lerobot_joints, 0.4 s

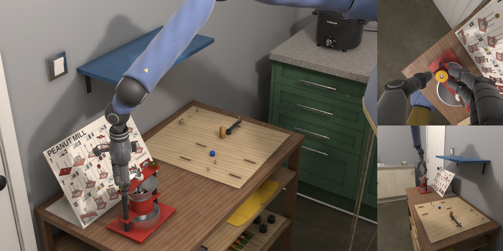R joints 103 -1 -146 66 -39 31 -118, 945 -7 1011, 0 0 -100, 24 -97 0, 35, tips 0 -30 177, 15 29 178, -15 28 178. Torso joints 920. Base. Camera 714 1522 2129, 1 -86 -51, -100 0 -1
{"j1.pos": 102.8, "j2.pos": -0.8, "j3.pos": -146.2, "j4.pos": 66.5, "j5.pos": -39.3, "j6.pos": 31.5, "j7.pos": -118.2, "grip.pos": 23, "thumb_x.pos": 0.0, "thumb_y.pos": -29.5, "thumb_z.pos": 176.9, "index_x.pos": 15.2, "index_y.pos": 28.5, "index_z.pos": 177.8, "middle_x.pos": -15.2, "middle_y.pos": 27.6, "middle_z.pos": 177.7, "t1.pos": 920.1, "forward.pos": 0.0, "left.pos": 0.0, "turn_left.pos": 0.0}

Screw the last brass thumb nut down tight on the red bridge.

{"j1.pos": 102.1, "j2.pos": -0.1, "j3.pos": -144.8, "j4.pos": 66.6, "j5.pos": -40.4, "j6.pos": 30.0, "j7.pos": -143.8, "grip.pos": 23, "thumb_x.pos": 0.0, "thumb_y.pos": -29.8, "thumb_z.pos": 176.9, "index_x.pos": 15.2, "index_y.pos": 29.1, "index_z.pos": 177.7, "middle_x.pos": -15.2, "middle_y.pos": 28.1, "middle_z.pos": 177.7, "t1.pos": 919.4, "forward.pos": 0.0, "left.pos": 0.0, "turn_left.pos": 0.0}
